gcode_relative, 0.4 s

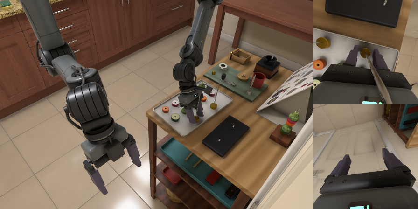R 456 -309 233, 34 0 -94, 0 100 0, 94. L 363 138 25, 42 2 -91, 2 -100 -1, 44. Base. Camera 725 -443 760, -51 49 -71, 69 72 0

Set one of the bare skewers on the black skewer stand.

T2 G91 G1 X0.0 Y0.0 Z0.0 A0.0 B0.0 C0.0 S3.8
